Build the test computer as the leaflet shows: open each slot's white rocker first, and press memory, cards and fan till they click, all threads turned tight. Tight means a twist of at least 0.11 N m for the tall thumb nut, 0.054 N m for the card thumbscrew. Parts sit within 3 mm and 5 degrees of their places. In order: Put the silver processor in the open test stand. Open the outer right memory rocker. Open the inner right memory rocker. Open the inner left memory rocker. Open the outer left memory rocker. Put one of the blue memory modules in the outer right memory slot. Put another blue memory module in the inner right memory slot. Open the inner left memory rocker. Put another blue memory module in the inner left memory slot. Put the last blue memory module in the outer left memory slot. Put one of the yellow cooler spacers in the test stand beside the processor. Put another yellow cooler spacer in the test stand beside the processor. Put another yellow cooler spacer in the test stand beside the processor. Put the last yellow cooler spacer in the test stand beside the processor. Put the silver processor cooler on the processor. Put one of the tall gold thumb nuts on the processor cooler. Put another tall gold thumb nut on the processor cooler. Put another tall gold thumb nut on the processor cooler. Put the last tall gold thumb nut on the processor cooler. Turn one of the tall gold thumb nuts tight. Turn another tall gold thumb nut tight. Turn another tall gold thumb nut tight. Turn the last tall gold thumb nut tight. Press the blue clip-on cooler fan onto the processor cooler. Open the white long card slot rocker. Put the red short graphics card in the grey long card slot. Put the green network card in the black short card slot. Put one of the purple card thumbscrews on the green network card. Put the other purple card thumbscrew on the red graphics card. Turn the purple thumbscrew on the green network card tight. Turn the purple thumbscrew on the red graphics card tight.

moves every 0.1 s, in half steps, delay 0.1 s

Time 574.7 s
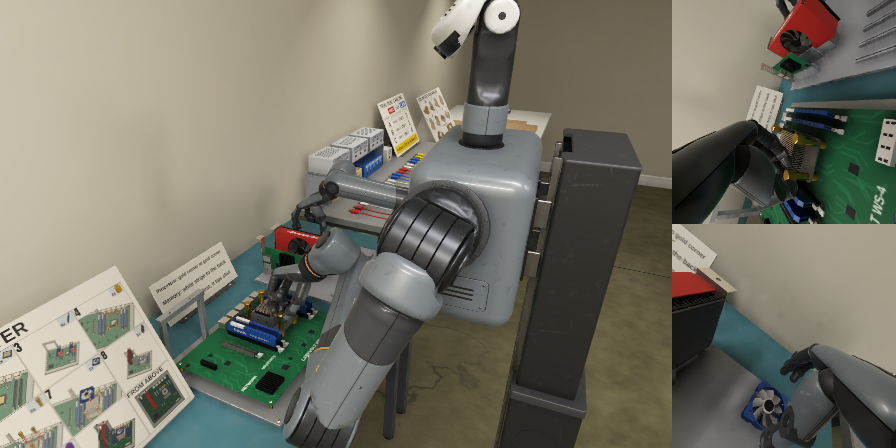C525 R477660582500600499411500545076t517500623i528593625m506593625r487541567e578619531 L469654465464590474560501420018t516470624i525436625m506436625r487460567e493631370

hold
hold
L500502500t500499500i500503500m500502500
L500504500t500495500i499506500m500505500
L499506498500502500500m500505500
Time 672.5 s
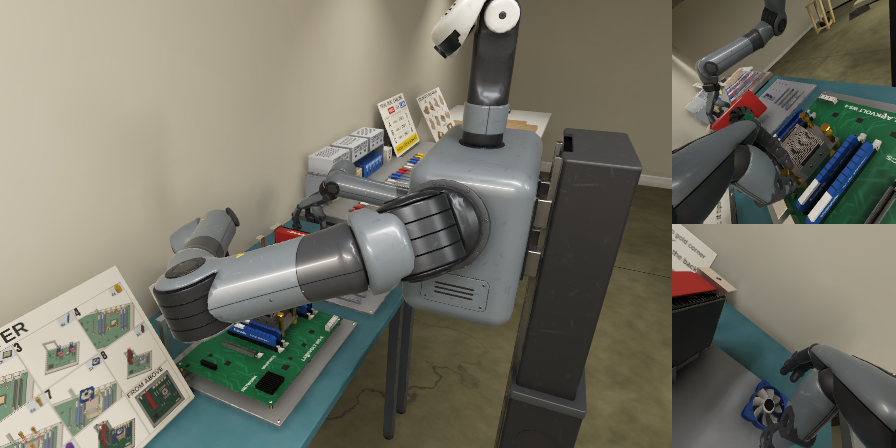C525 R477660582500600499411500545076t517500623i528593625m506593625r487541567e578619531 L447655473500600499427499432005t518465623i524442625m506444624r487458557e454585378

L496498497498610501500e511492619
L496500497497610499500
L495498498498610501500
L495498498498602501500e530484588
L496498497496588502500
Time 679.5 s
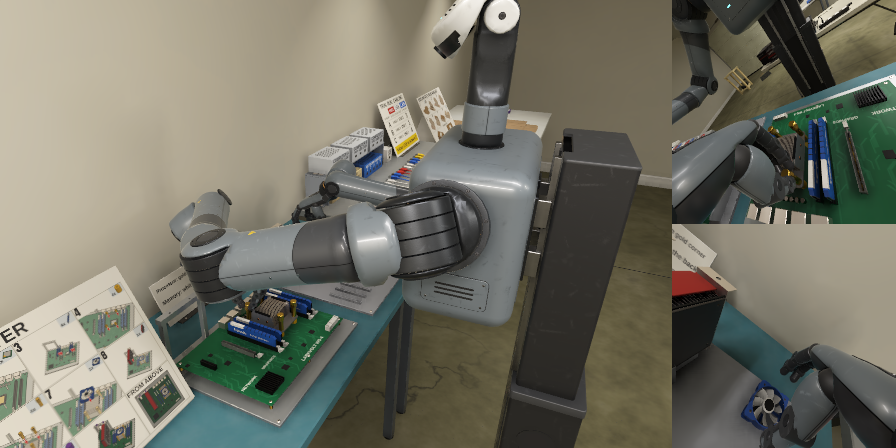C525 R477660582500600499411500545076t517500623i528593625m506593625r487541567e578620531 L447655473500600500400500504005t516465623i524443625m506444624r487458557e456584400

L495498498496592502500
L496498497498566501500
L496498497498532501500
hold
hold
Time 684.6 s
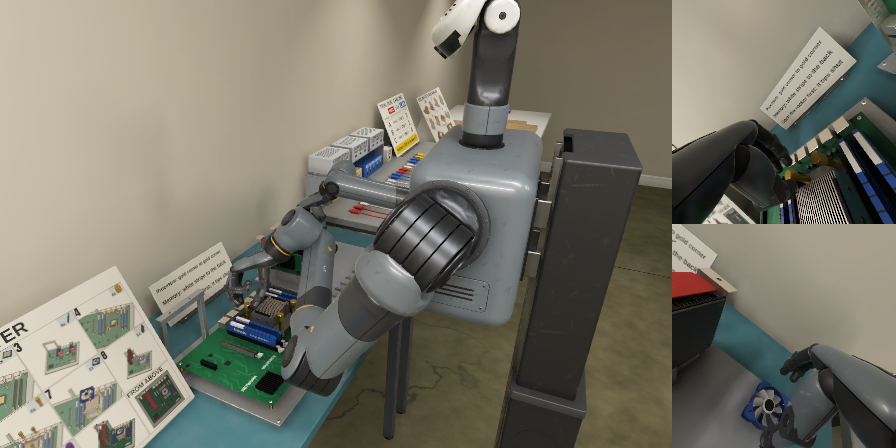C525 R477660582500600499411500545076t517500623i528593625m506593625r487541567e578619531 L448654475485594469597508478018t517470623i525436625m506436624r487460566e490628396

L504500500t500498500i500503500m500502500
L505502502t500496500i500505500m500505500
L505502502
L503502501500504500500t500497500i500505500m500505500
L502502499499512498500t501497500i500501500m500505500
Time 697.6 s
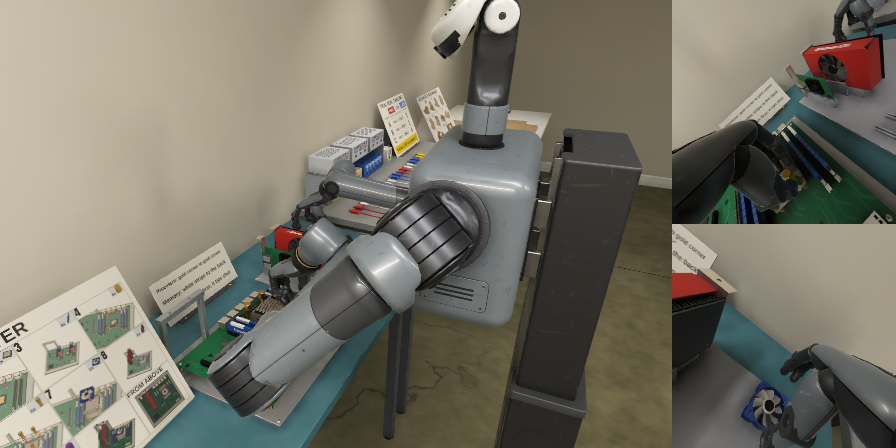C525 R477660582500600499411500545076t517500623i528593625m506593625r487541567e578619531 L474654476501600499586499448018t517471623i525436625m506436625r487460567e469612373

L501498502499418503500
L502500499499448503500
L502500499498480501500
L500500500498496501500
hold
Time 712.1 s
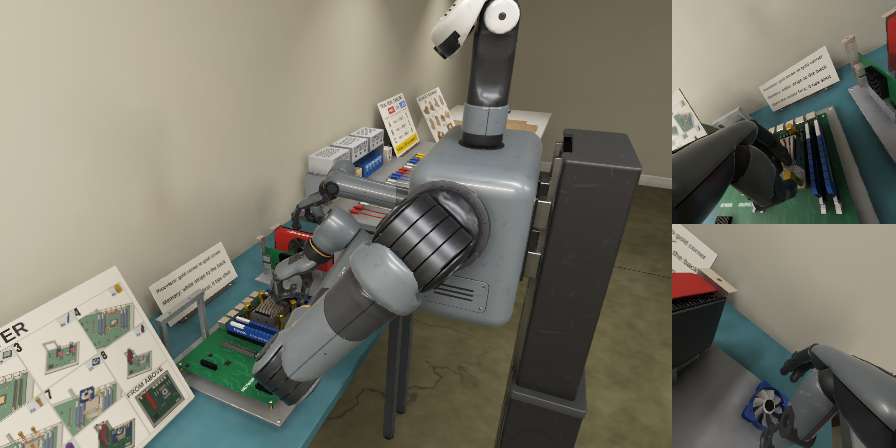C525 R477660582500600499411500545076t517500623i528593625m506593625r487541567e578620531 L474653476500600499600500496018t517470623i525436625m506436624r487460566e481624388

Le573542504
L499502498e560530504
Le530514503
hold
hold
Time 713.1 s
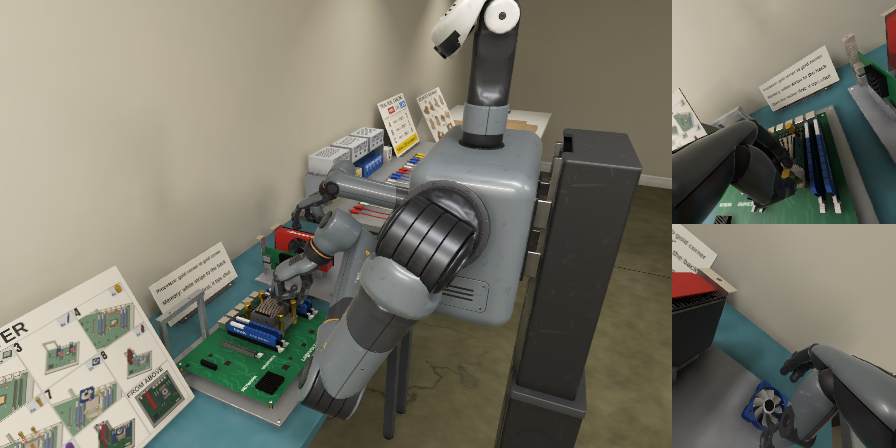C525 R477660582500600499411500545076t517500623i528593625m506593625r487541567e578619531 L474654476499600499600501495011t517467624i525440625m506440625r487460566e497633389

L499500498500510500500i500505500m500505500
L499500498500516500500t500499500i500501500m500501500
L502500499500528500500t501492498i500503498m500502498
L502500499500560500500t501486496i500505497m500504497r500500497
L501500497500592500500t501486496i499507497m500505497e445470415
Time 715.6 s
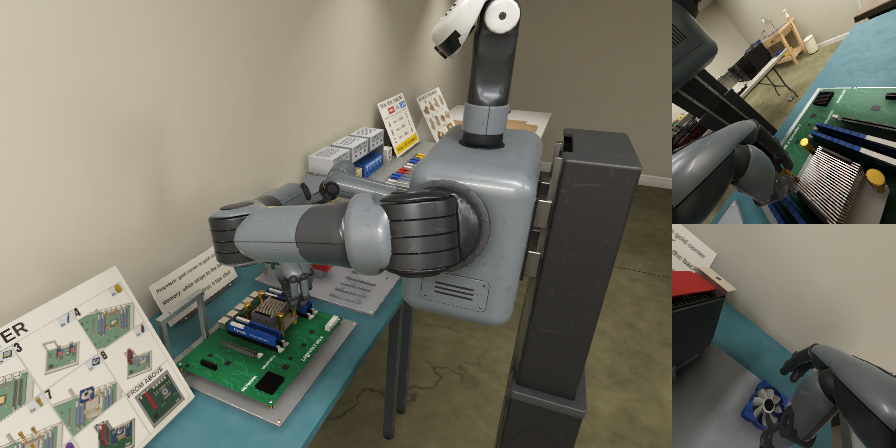C525 R477660582500600499411500545076t517500623i528593625m506593625r487541567e578619531 L473654476500600498444501583005t516465623i524443624m506443624r487458557e461581415

hold
Lt502490497i500505499m500505498
L496498497500496500500t501497499i500502499m500502499
L496498497500492500500t500501500i500499500m500499500
L496496497501488502500t500501500i500499500m500499500
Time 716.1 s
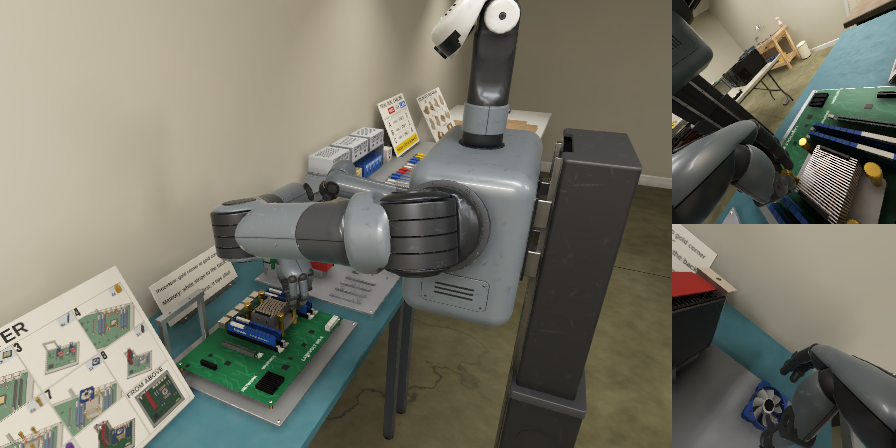C525 R477660582500600499411500545076t517500623i528593625m506593625r487541567e578619531 L473654476500600498445502583007t516466623i524443624m506442624r487458557e462579416

L496494497501480502500t500501500i500498500m500498500
L499496498502468499500t500502500i500497500m500499499e490496485
L502498499502438499500t500504500i500496500m500498499
L503500501500408500500t500503500
L502500499502394499500m500499499e472508420
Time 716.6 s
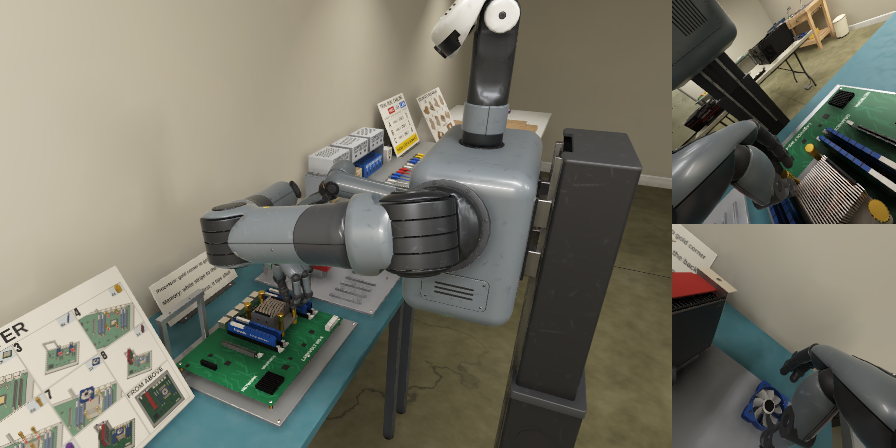C525 R477660582500600499411500545076t517500623i528593625m506593625r487541567e578619531 L472654475499600498418500558014t516469623i525439624m506438624r487458557e459579411

L501500497502390499500
L503498496502390499500
L504498498502390499500m500501500e483492397
L503498501502390499500
L503500501503392501500
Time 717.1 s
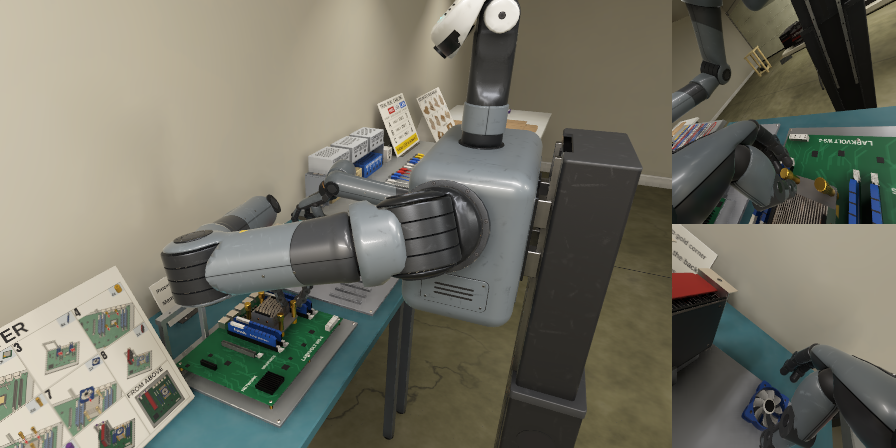C525 R477660582500600499411500545076t517500623i528593625m506593625r487541567e578619531 L472654475499600498408498461016t516470623i525438624m506437624r487458557e453580388

L503500501503404501500
L503498501504418498500
L503496501504424498500m500501501
L505498502504424498500
L505498502504424500500i500502499m500501500
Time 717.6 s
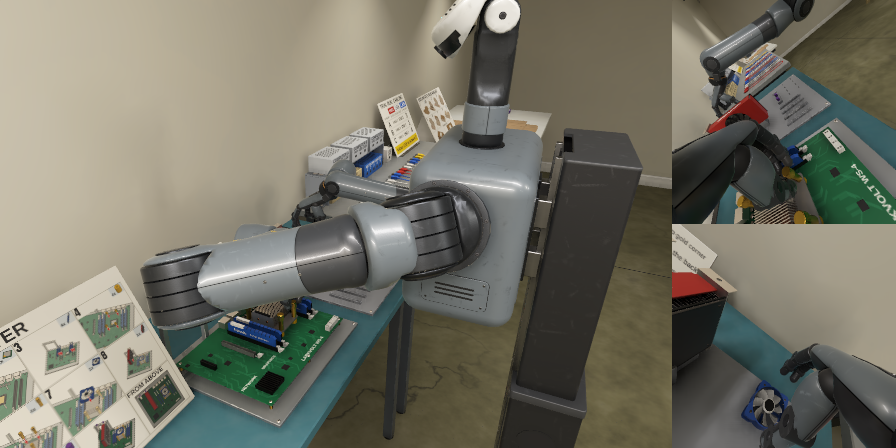C525 R477660582500600499411500545076t517500623i528593625m506593625r487541567e578619531 L473654475499600497466497406016t515470623i525437625m506438624r487458557e453576370

L504500500503418501500m500500499
L504498503503406501500i500501500m500499500r500501501
L500498504503396501500i500500501m500498500
L500498504501392502500r500500501e539592539
L502500504501392502500t501500500r500500501
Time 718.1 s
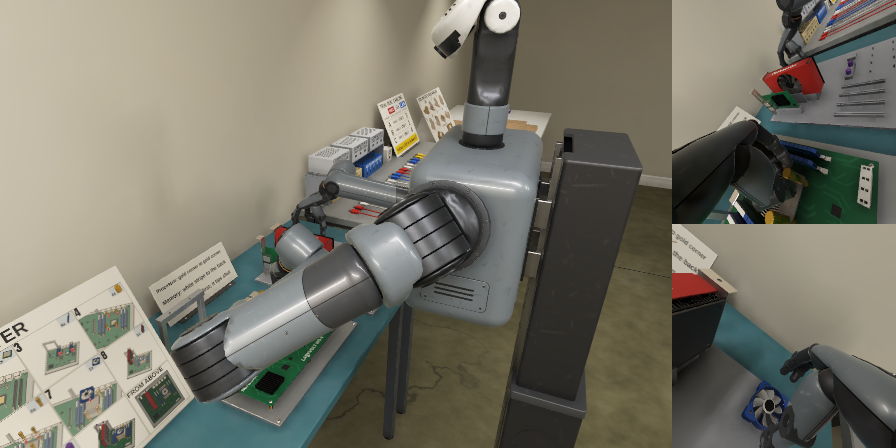C525 R477660582500600499411500545076t517500623i528593625m506593625r487541567e578619531 L474654475500600499550499413016t516470623i525438625m506437624r487459558e461598365

L500500504501392502500i500499500r500501504e541574580
L499500503499396503500r500501505
L501498502499410503500r500501506
L503498501498432501500i500499500
L504500498498464501500
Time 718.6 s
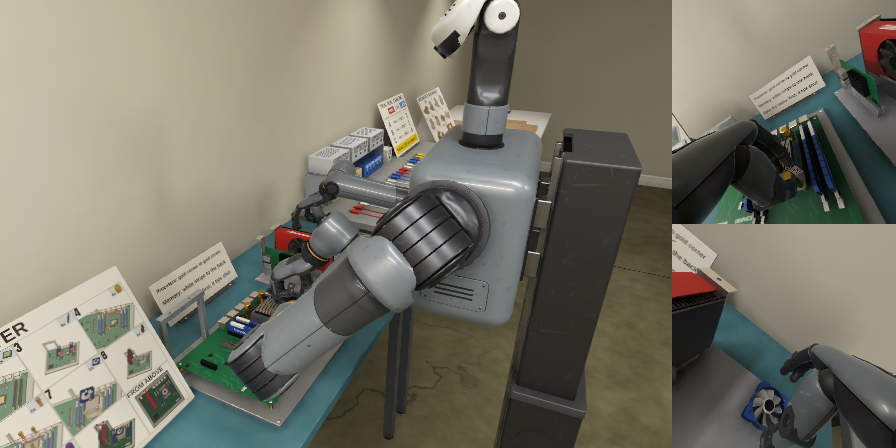C525 R477660582500600499411500545076t517500623i528593625m506593625r487541567e578619531 L474653476499600500599501487017t516470623i525437625m506437624r487460564e473617384

Lr500500502e502500513
hold
L500500500
Lt500496500i500505500m500504500
L501502502i499506500
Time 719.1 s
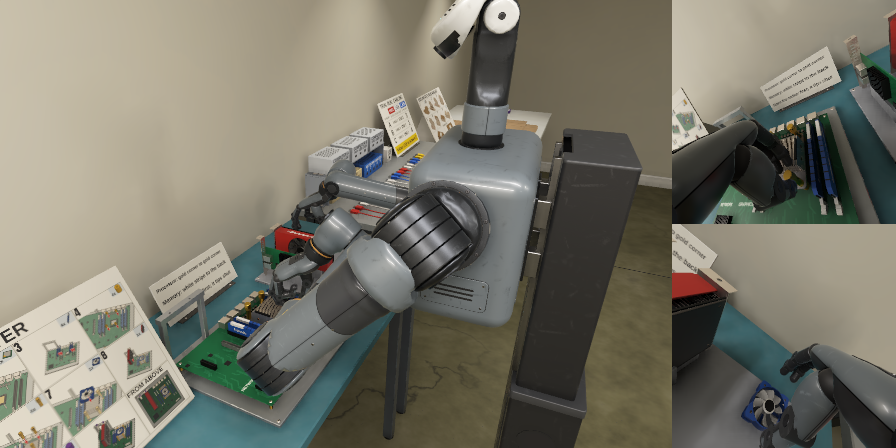C525 R477660582500600499411500545076t517500623i528593625m506593625r487541567e578619531 L474654476499600499600501497017t516470623i525436625m506437624r487460566e475619389

L500504500t500496500m500504500
L500504500500502500500t500501500i499506499m500504500
L500504500500504500500i499506500m500504500
L499504498500508500500i500501500m500504500
L501502497499512498500m500502500
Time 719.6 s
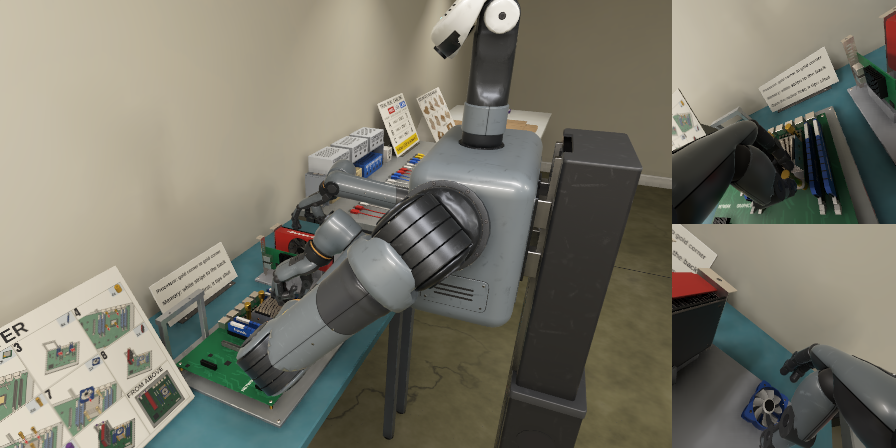C525 R477660582500600499411500545076t517500623i528593625m506593625r487541567e578619531 L474654476499600499600501494009t516469624i524444625m506443624r487460566e475619388

L502500499499520498500t501494499i500504498m500501499
L502500499500538500500t502488497i499507498m500504498r500500497
L501500497500570500500i499508498e459458440
L501500497500596500500t501490497i499508497m500504498r500500497
L501500497499606498500t501488497m500505498r500500497
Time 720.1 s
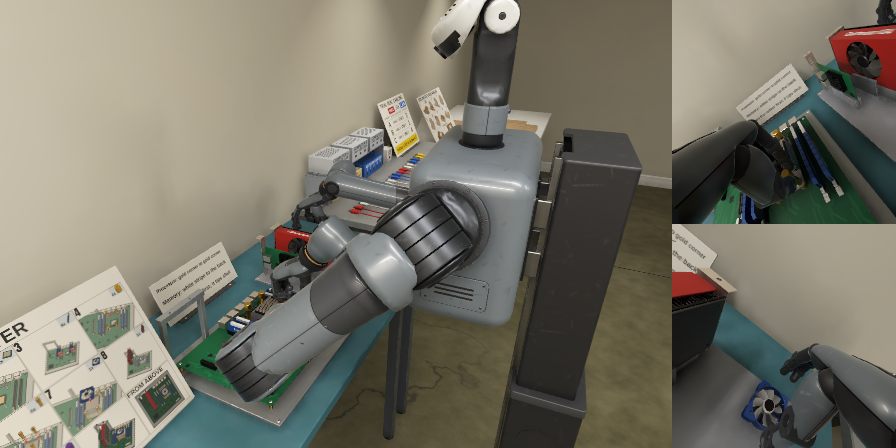C525 R477660582500600499411500545076t517500623i528593625m506593625r487541567e578619531 L474655476499600499589500454006t517467623i524444625m506444624r487460564e470614380

L500500496499608498500t501487496i499509496m500505497r500500497e460420428
L500500496501608497500t501486495r500500497
L500502496501604497500i499510496m500506497r500500497
L497500495499598498500t501488496
L497500495499592498500r500499498e459390526
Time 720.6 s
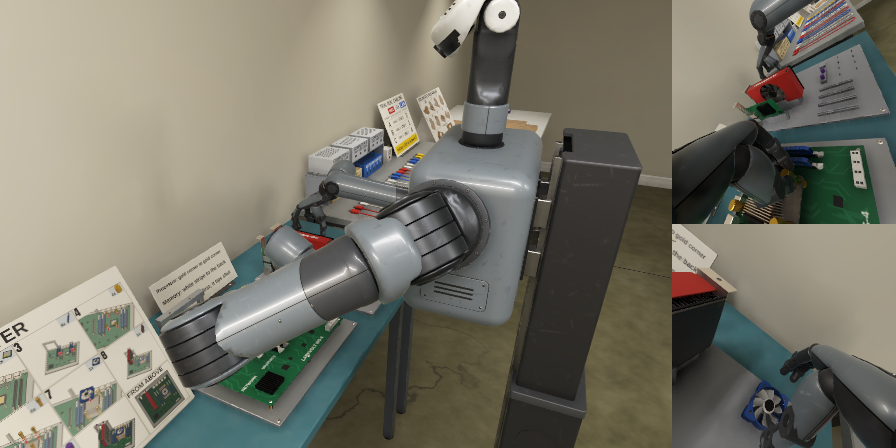C525 R477660582500600499411500545076t517500623i528593625m506593625r487541567e578619531 L474655475499600498509499400005t517465623i524443625m506444624r487460559e459592365

L496500495499582498500
L496500495499574498500
L494500496500572500500r500499499e490466547
L494500496498578501500e500524540
L494500496497588499500
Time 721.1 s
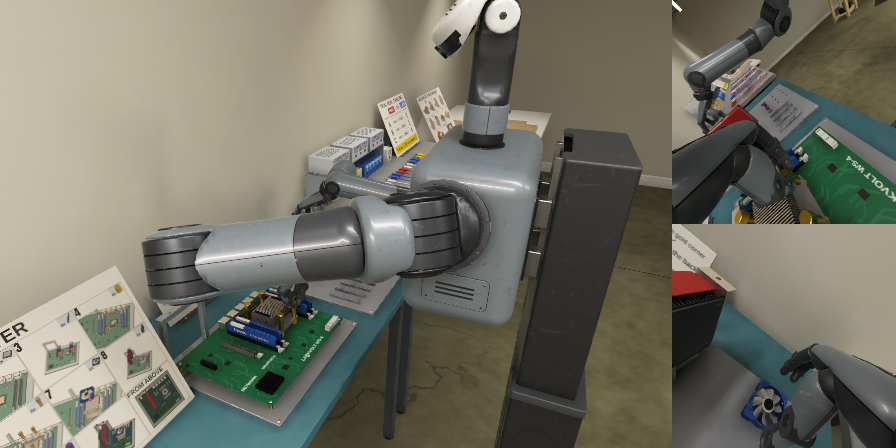C525 R477660582500600499411500545076t517500623i528593625m506593625r487541567e578619531 L473655475498600499438498422005t517465623i524443625m506444624r487458558e451571375

L494500496498598496500
L495500498499604498500
L495500498498606501500e513512596
L495498498498608501500
L495498498498608501500e524494600
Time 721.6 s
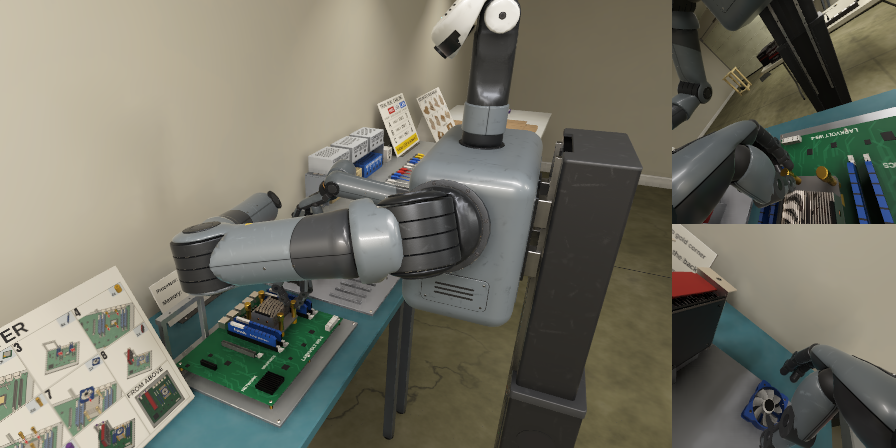C525 R477660582500600499411500545076t517500623i528593625m506593625r487541567e578619531 L473655475499600500400499504005t517465623i524443625m506443624r487458557e454580394

L496498500498608501500e528482593
L496498500498600501500
L496498500496586502500
L495498498498558501500e515490535
L496498497499524503500
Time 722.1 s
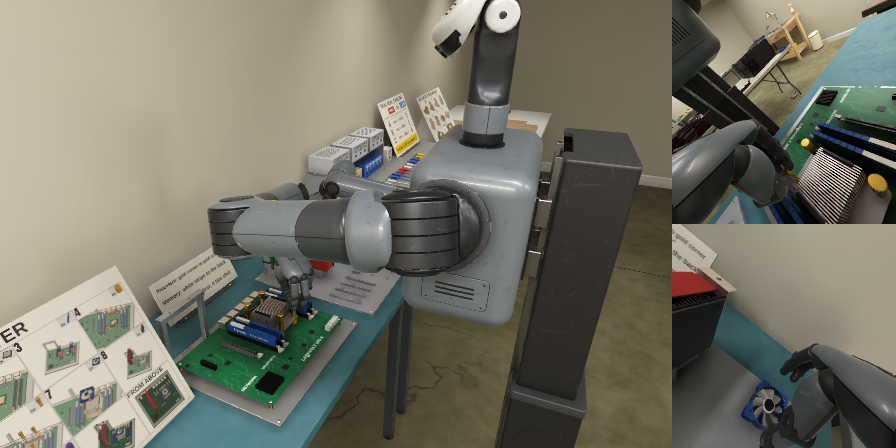C525 R477660582500600499411500545076t517500623i528593625m506593625r487541567e578619531 L473655476500600499441501581005t516465623i524443625m506444624r487458557e461578415

hold
L496498497500500500500
L495498498500500500500
hold
hold
Lr500499499
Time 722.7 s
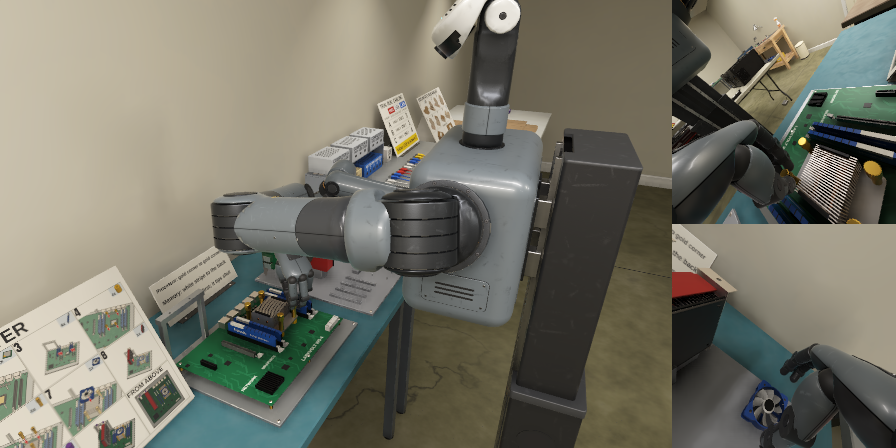C525 R477660582500600499411500545076t517500623i528593625m506593625r487541567e578619531 L473655475500600499446501584005t516466623i524444625m506444624r487458557e461577417

L496498497501496502500t501494499i500505499m500503499
L497498499501494502500t500501500i500499500m500499500r500501500
L497496499500492500500r500501501
L497496499500488500500t500502500i500498500m500498500
L497496499500482500500t500502500i500498500m500498500
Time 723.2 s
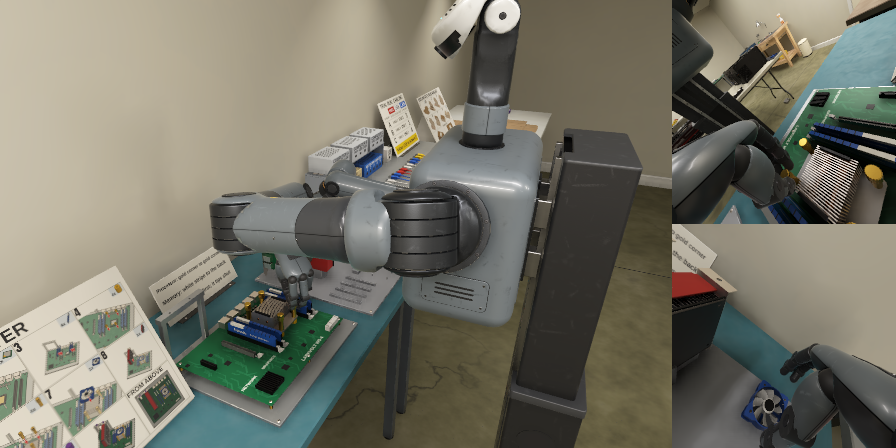C525 R477660582500600499411500545076t517500623i528593625m506593625r487541567e578619531 L473654475500600499443501582009t515467623i524442625m506441625r487458557e461577417

L499496498500470500500t500503500i500497500m500498499
L499498498500438500500i500497500m500498499
L501500497500408500500t501500500e475502439
L501500497500394500500
L501500497502392499500t500499500e472500411
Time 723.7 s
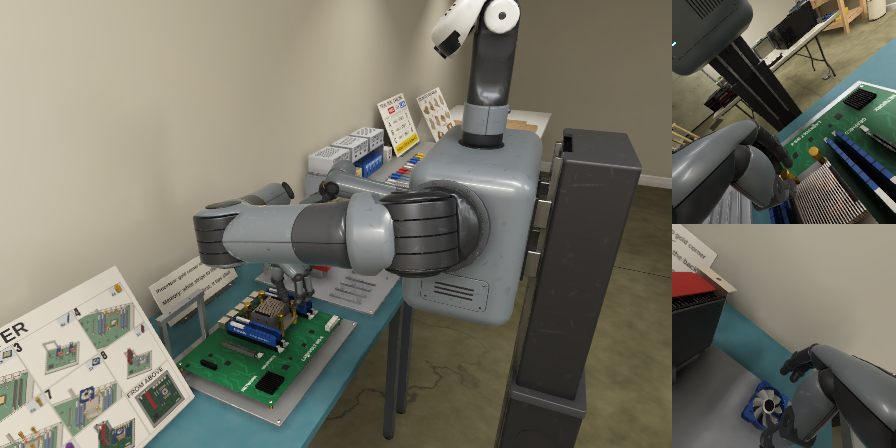C525 R477660582500600499411500545076t517500623i528593625m506593625r487541567e578619531 L472654475499600499408499540015t516470623i525438625m506437624r487458557e457577408

L504500498502392499500
L504498498502390499500e481484402
L502498499502390499500m500501500
L502500499502394499500e493462421
L503500501502412499500m500501500e496454451
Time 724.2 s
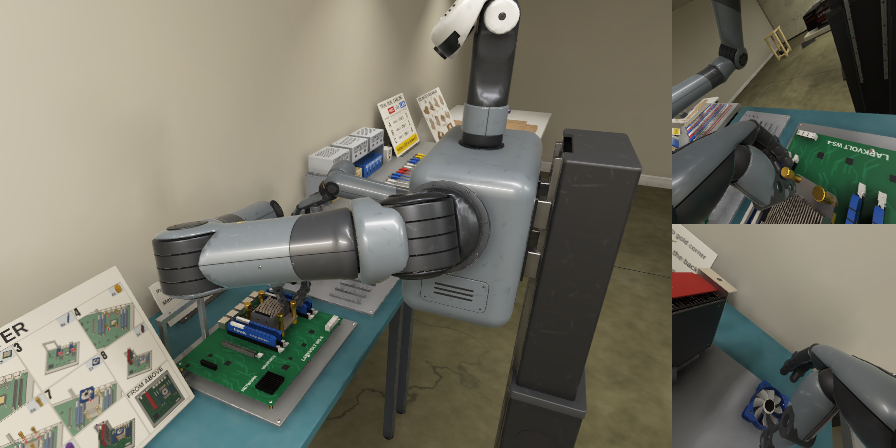C525 R477660582500600499411500545076t517500623i528593625m506593625r487541567e578620531 L472654475498600498418497443015t516469623i525438625m506437624r487458557e452574384

L503498501504432498500i500501499
L501500502503440501500e500464478
L503500501502442499500
L504498500502440499500
L505500497502438499500i500502500
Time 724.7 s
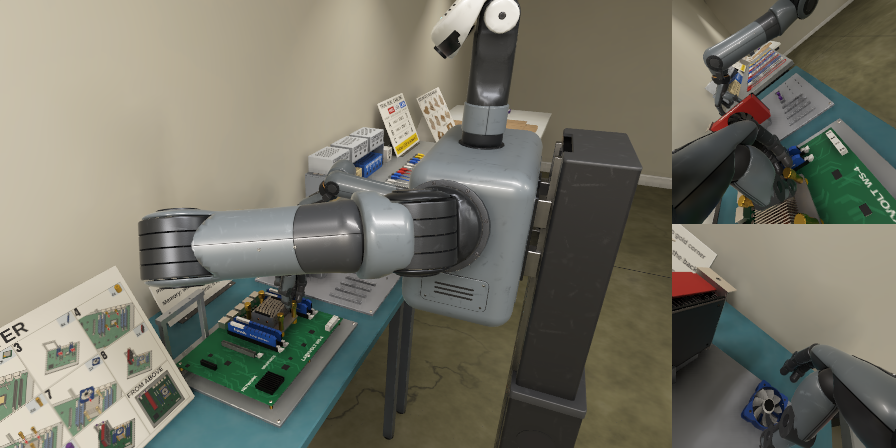C525 R477660582500600499411501545076t517500623i528593625m506593625r487541567e578619531 L473654475499600498468498405014t516469623i525438624m506438624r487458557e451565375

L502500499503434501500i500499500m500499500r500500501
L501500502501420502500t501501500i500498500m500498500r500501503
L502500504501402502500i500497500e528598498
L500500504501392502500r500501503
L500500504501392502500i500499500r500501504
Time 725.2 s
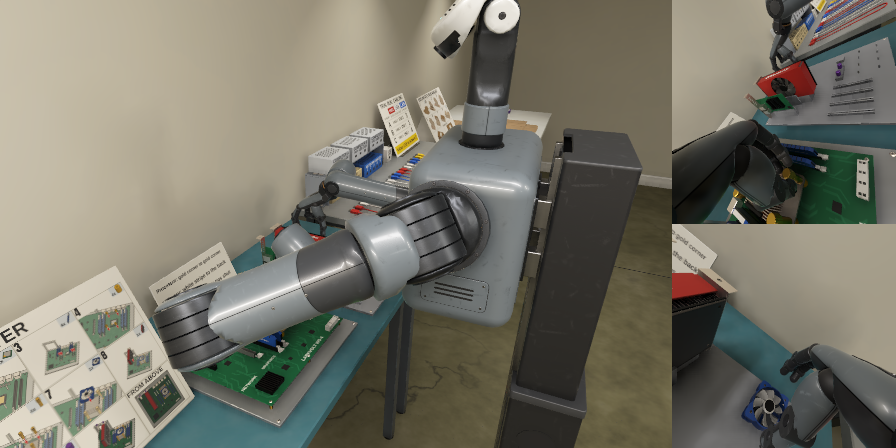C525 R477660582500600499411500545076t517500623i528593625m506593625r487541567e578619531 L474654475500600498542499409017t516470623i525436624m506436624r487459560e456588367

L501500502501392502500r500500505e531578572
L500500500499392503500r500500504
L499500503499404503500r500500503
L503502501498420501500e539546570
L502500499496452502500
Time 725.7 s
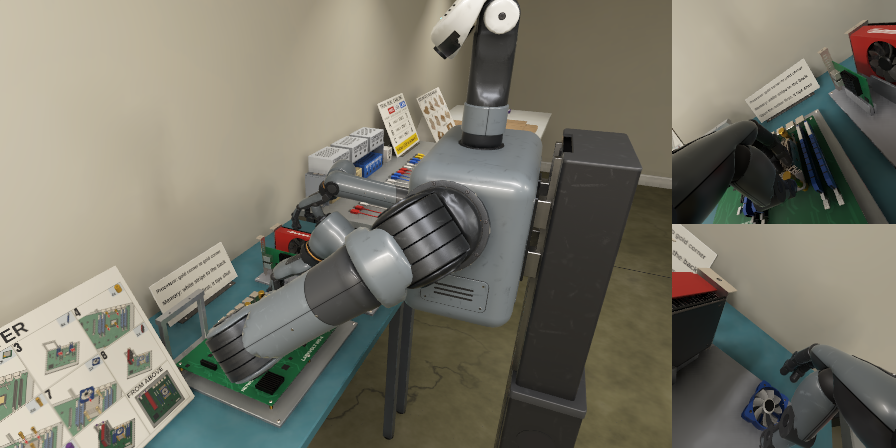C525 R477660582500600499411500545076t517500623i528593625m506593625r487541567e578620531 L474654476500600500598501482017t517470623i525436624m506436624r487460566e466609384

hold
L501502497497498499500
hold
hold
L500500500500500500500e522526496
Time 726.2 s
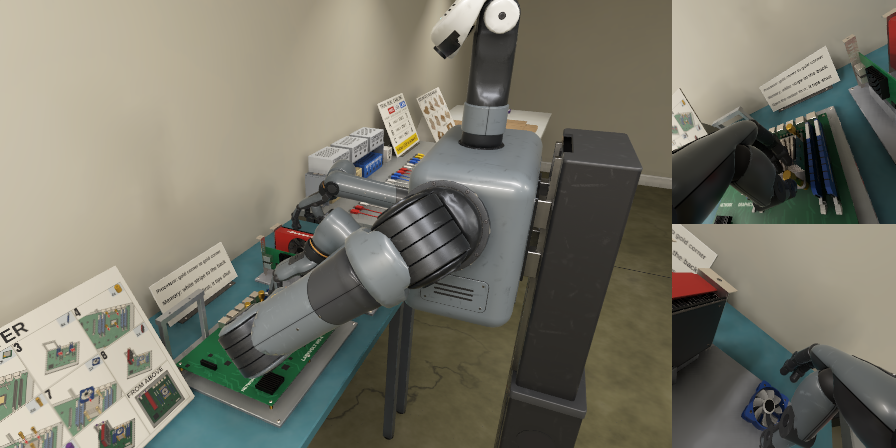C525 R477660582500600499411500545076t517500623i528593625m506593625r487541567e578619531 L474654476499600499600501496017t517470623i525436624m506436624r487460566e469612390

Le549554492
Le564562493
Le567556496
Le569552500
L500502500e572548503
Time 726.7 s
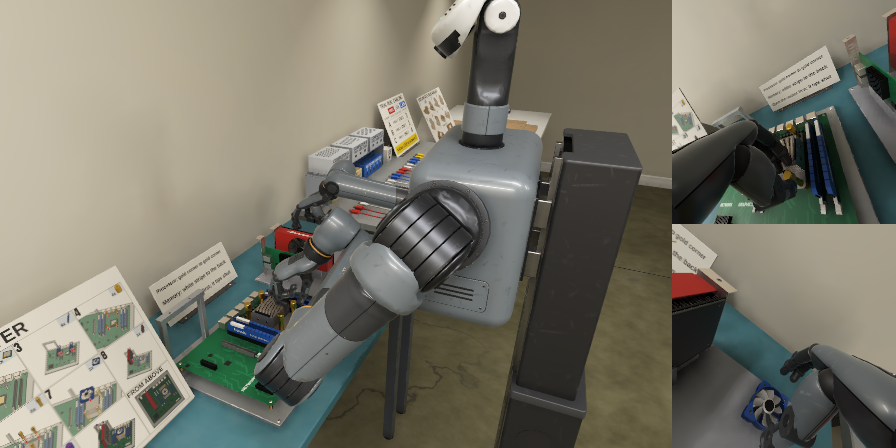C525 R477660582500600499411500545076t517500623i528593625m506593625r487541567e578619531 L474653476500600499600500496017t517470623i525436624m506436624r487460566e481624388

Le573542504
L499500498e560530504
Le530514503
hold
hold
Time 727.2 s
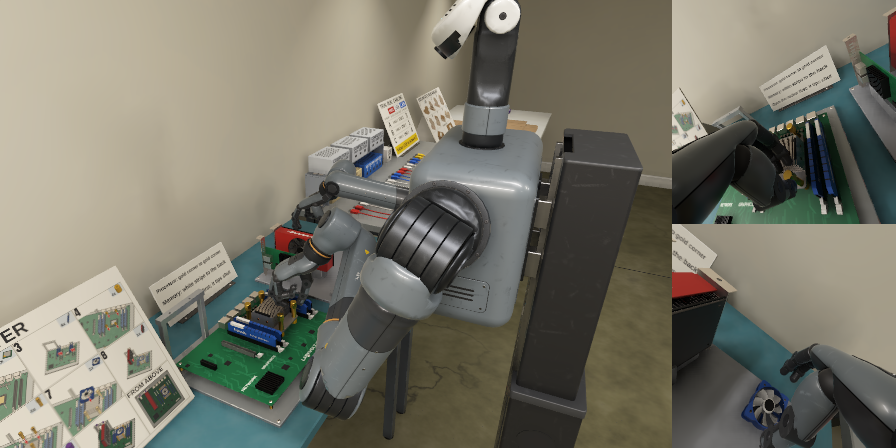C525 R477660582500600499411500545076t517500623i528593625m506593625r487541567e578620531 L474654476500600499600500496017t517470623i525436624m506436624r487460566e497633389

L503502501m500501500
L503504501t500496500i500504500m500505500
L503504501
L502504499500504500500i500504500m500505500
L500502500500506500500t500502500i500504500m500505500
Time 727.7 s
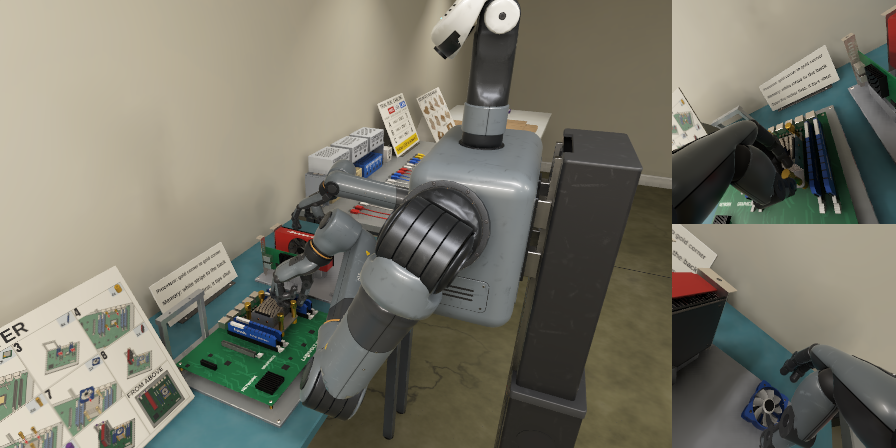C525 R477660582500600499411500545076t517500623i528593625m506593625r487541567e578620531 L474654476499600499600501496011t516467623i525439624m506440624r487460566e497633389

L500502500500510500500i500504500m500505500
L500500500500518500500i500505500m500499500
L502500499500530500500t500499500i500501500m500501499
L502500499500560500500t501493499i500502499m500503499r500500499
L501500497500590500500t502487497i500505498m500507498r500500497e445470415
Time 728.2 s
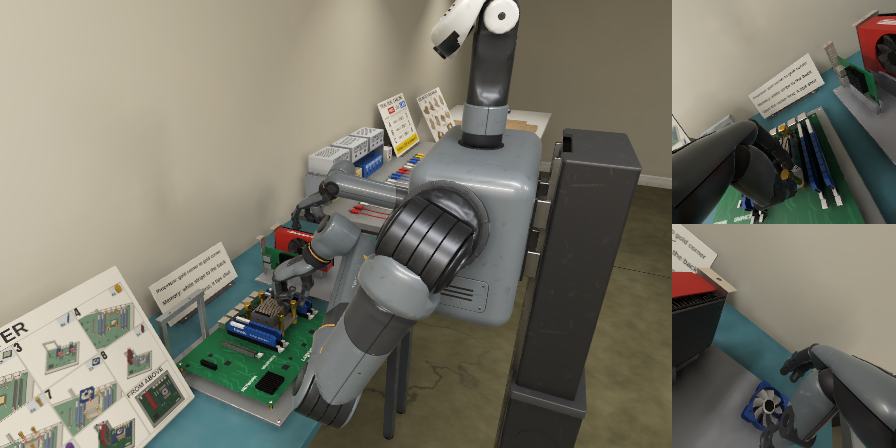C525 R477660582500600499411501545076t517500623i528593625m506593625r487541567e578620531 L474655476499600499597500475010t516469623i524442625m506443624r487460566e495633385

L501500497502604499500t502485496i499507497m500508497
L501500497501608497500r500500497
L501500497499608498500i499509497m500508496r500500497e433432435
L500500496499608498500t500487495
L500500496501606497500r500500497
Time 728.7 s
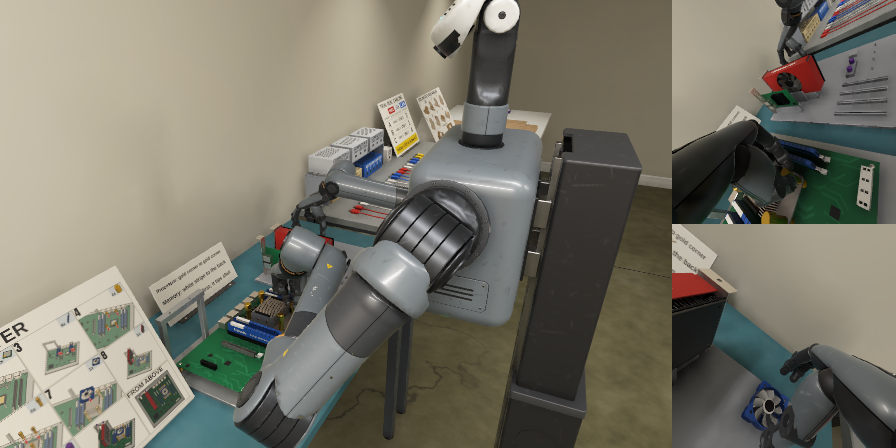C525 R477660582500600499411500545076t517500623i528593625m506593625r487541567e578619531 L474655476499600498532499405005t518465623i524442625m506445624r487460562e479620365

L500500496501606497500t500487496r500500497
L497500495499608498500
L497502495499608498500r500499498e449440551
L496500497499606498500
L496500497499606498500
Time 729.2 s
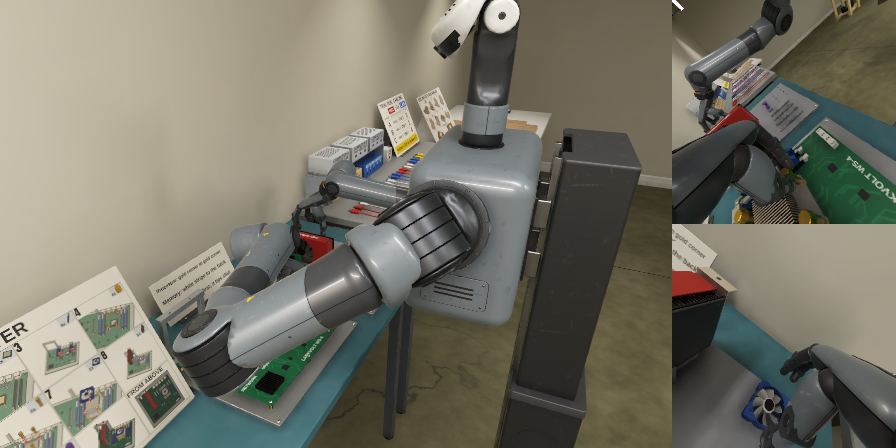C525 R477660582500600499411500545076t517500623i528593625m506593625r487541567e578619531 L474655475499600499437499422005t517465623i524442625m506444625r487459558e461599368

L496500497499608498500t500488496r500499499
L496500497497608499500
L496500497497608499500
L496500497498608501500
L496498497498608501500
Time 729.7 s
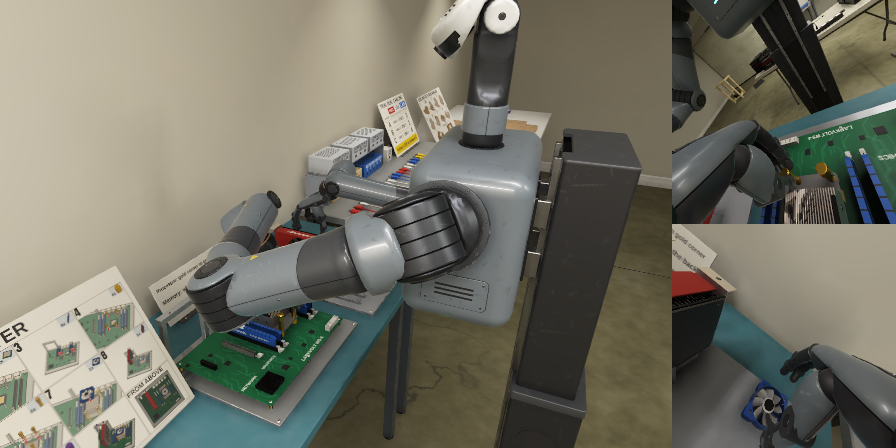C525 R477660582500600499411500545076t517500623i528593625m506593625r487541567e578620531 L473655475500600500401500513005t517465623i524442625m506444625r487458557e458594393

L497498499498606501500e513450590
L497498499498594501500e506430577
L497498499498576501500t499493498i500506498m500507497r500499499e507432559
L496498497498544501500t500491497
Lt500489496i499507497m500508496
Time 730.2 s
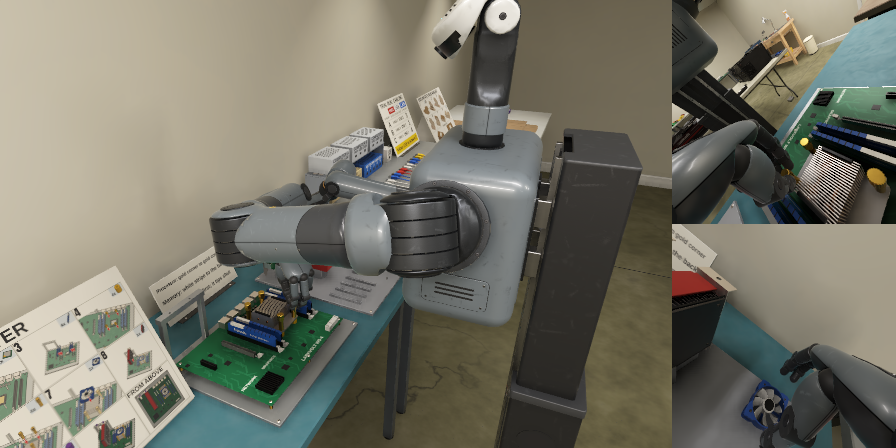C525 R477660582500600499411500545076t517500623i528593625m506593624r487541567e578620531 L473655476500600498444502583005t517465623i524443625m506444625r486457557e461581415

Lt500487496i499508497m500509496
hold
Lt500490497i500505498m500507497
L496500497501498502500t500497499i500502500m500502499
L496500497503496501500t500501500i500499500m500499500
L496498497503492501500i500499500m500498500
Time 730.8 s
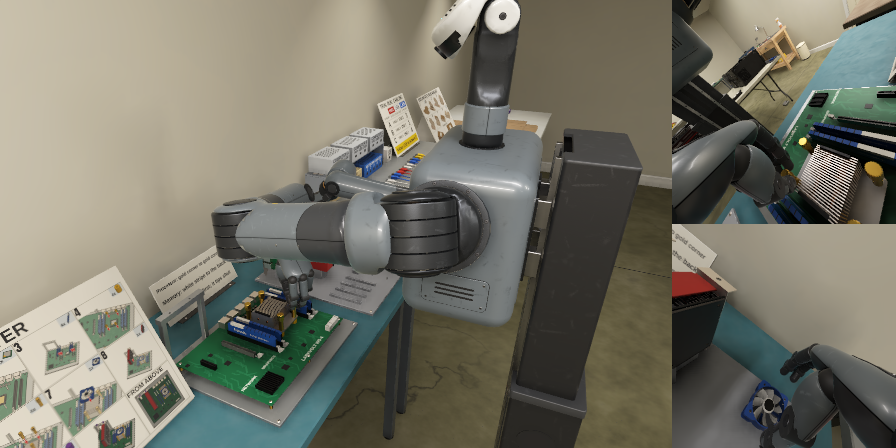C525 R477660582500600499411500545076t517500623i528593625m506593625r487541567e578620531 L473655475500600498446502584005t517466623i524443624m506444625r486457556e462580416

L496496497500488500500t500502500i500498500m500498500e496492495
L497494499500482500500t501503500i500497500m500498499
L497494499501470502500t502504500i500496500m500497499
L500498500503438501500m500498499
L502500499502410499500t501500500
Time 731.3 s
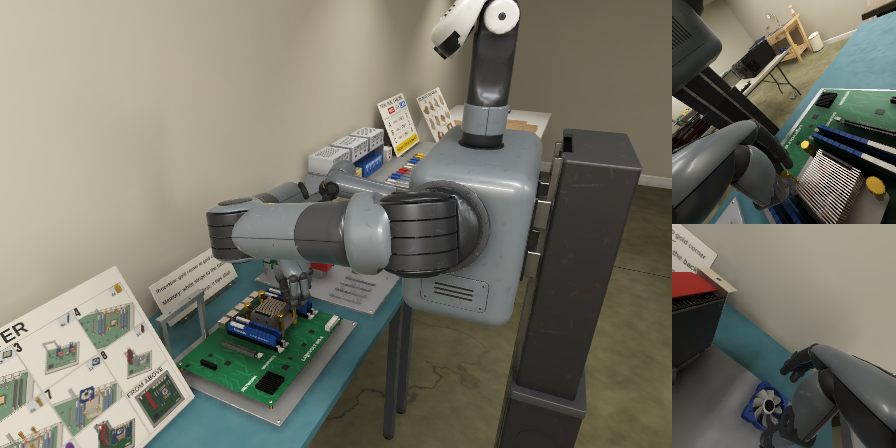C525 R477660582500600499411500545076t517500623i528593625m506593625r487541567e578620531 L472654475499600498434501575013t517469623i525440625m506439625r486457556e460579414

L501500497502396499500t500499500e473506422
L501500497502394499500
L502500499502394499500m500501500e478496404
L504500498502392499500
L502500499502392499500
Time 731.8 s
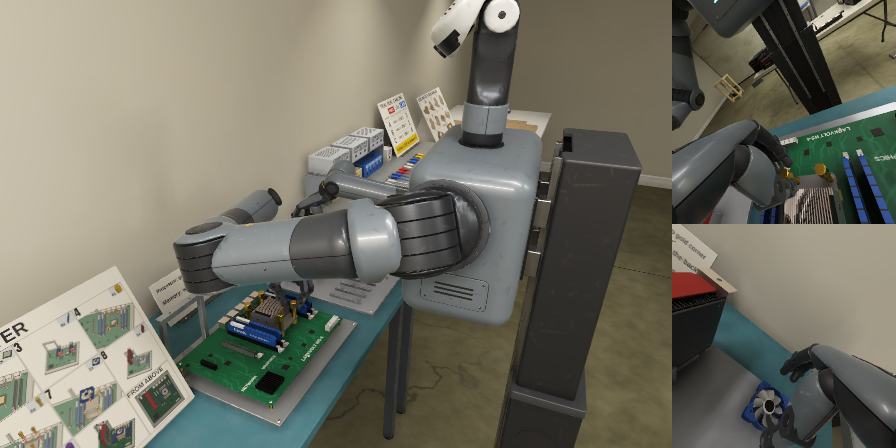C525 R477660582500600499411501545076t517500623i528593625m506593625r487541567e578619531 L473654475499600499400499493015t517469623i525438625m506437625r486457556e454580393

L502500499502396499500m500502499
L504500498505410502500e498472432
L504498498507426505500m500502499
L504498500508434507500
L505500502510438511500m500502500e515538453
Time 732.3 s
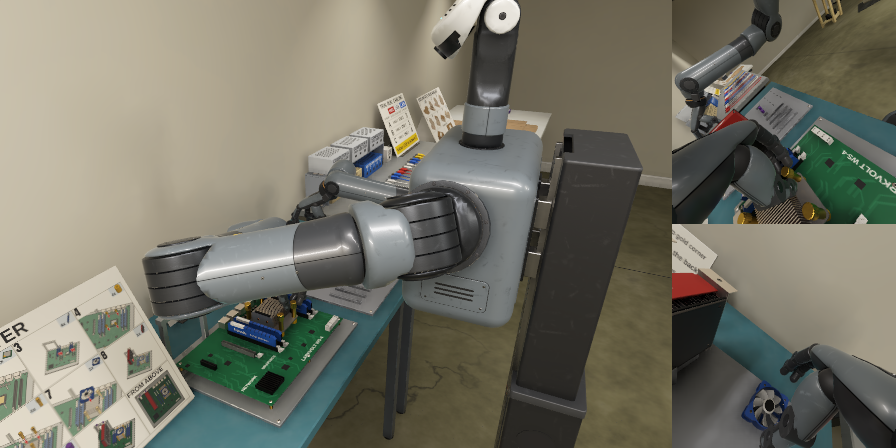C525 R477660582500600499411500545076t517500623i528593625m506593625r487541567e578620531 L473655474496600499442497418015t517469623i525437625m506438625r486457556e452575373

L507500501510444515500
L507500501507446519500i500501499m500500501
L508500503506446522500
L507502505502430528500m500499500
L506502508500410536500i500501500
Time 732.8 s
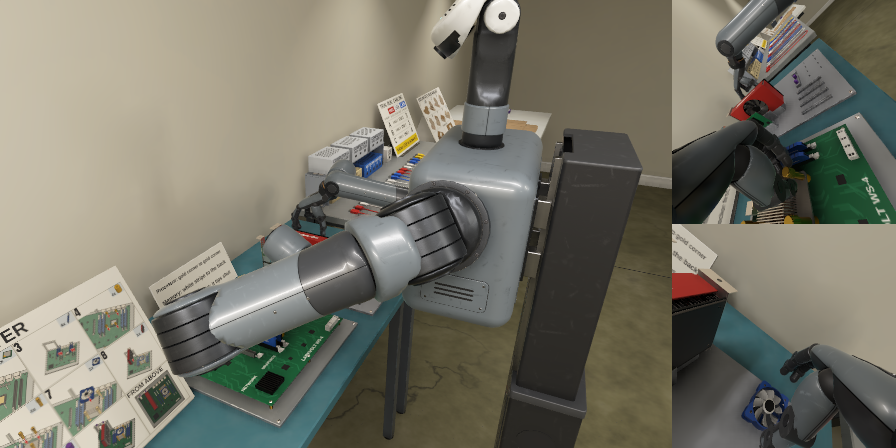C525 R477660582500600499411500545076t517500623i528593625m506593625r487541567e578619531 L474655475481598499493498400014t517469623i525437624m506439625r486457556e458590365

L505498511495406536500
L505498511493418530500e536562611
L505498506492450520500
L504496503495480509500i500499500m500497500r500501503
L502498499t500501500i500498500r500501505
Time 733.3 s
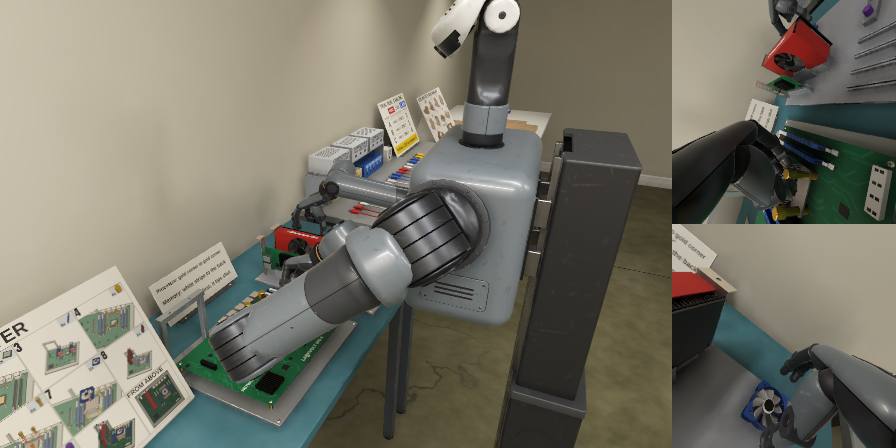C525 R477660582500600499411500545076t517500623i528593625m506593625r487541567e578619531 L474654476464590475559501420014t517469623i525438624m506439625r486457556e467610386

L501500497501500502500r500501505
Lr500501505
L501500502r500501505
Lr500501504
Lr500501503
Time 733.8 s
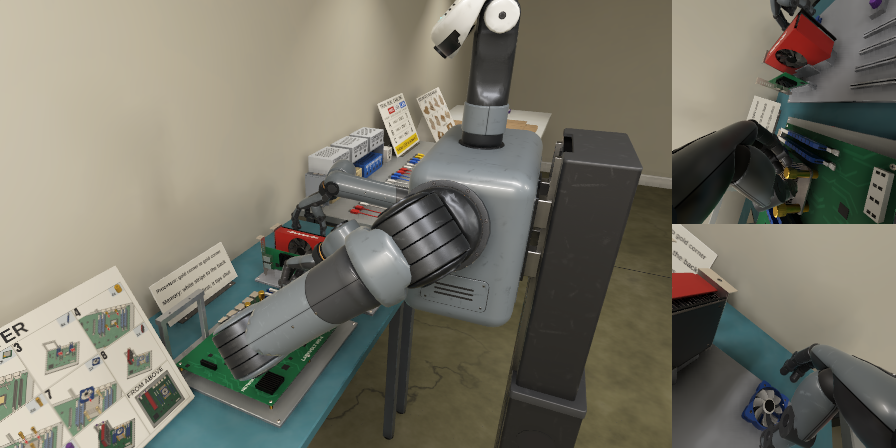C525 R477660582500600499411500545076t517500623i528593625m506593625r487541567e578619531 L474654476463589474561502421018t517470623i525436624m506436625r487459563e467610387

Le507510496
Le528536489
L500500500e548554483
Le557558485
Le563556487
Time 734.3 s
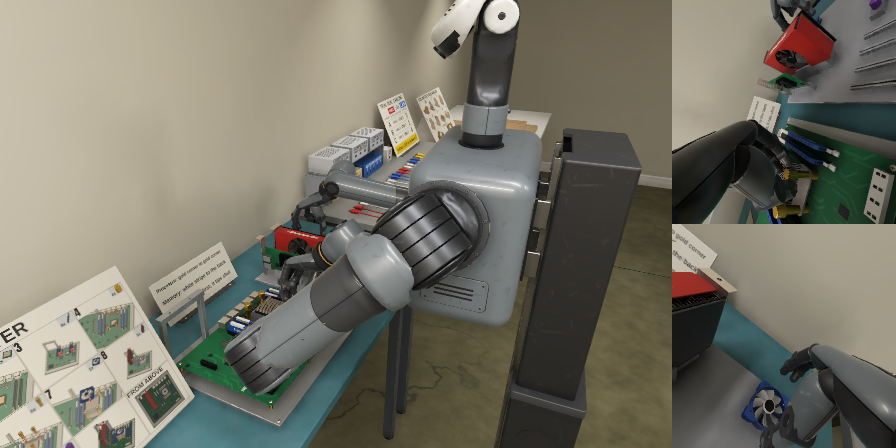C525 R477660582500600499411501545076t517500623i528593625m506593625r487541567e578619531 L474654476464589474561502421018t517470623i525436624m506436625r487460566e473617385

L499500498e566552490
Le568548494
L499502498e570544497
Le550528498
hold
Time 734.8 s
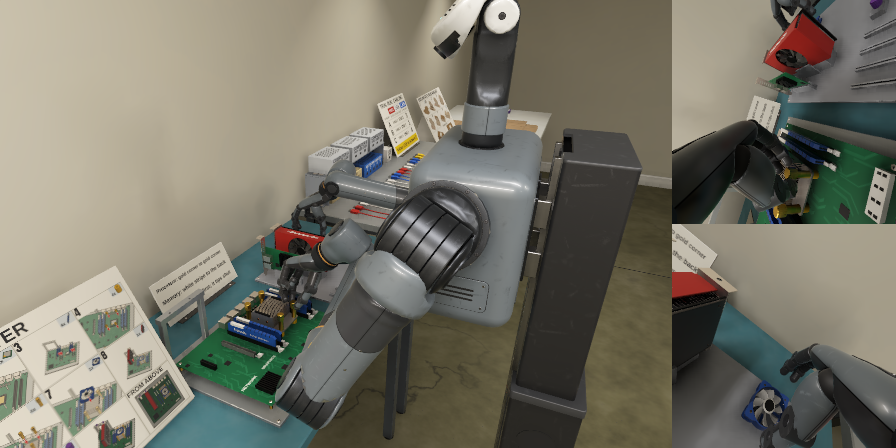C525 R477660582500600499411501545076t517500623i528593625m506593625r487541567e578620531 L474654476464589474561501421018t517470623i525436624m506436625r487460566e491631383

hold
hold
L501502502t500497501i500503501m500506500
L504504503
L504504503500502500500t500496500i500504500m500506499
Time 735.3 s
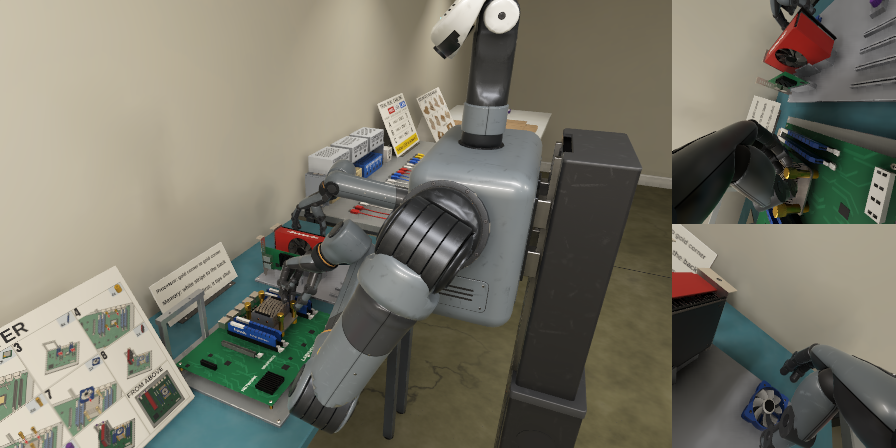C525 R477660582500600499411500545076t517500623i528593625m506593625r487541567e578619531 L474654476463589474561502421017t517470623i525437624m506437625r487460566e494632383

L501504502500504500500t500495500i499506500m500506500
L499502498500512500500t500495500i499506500m500501500
L501502497500522500500t500499500i500502500m500501500
L502502495500542500500t501489496i500505497m500505497r500500499
L501502493500560500500t502478491i499510495m500511494r500500497
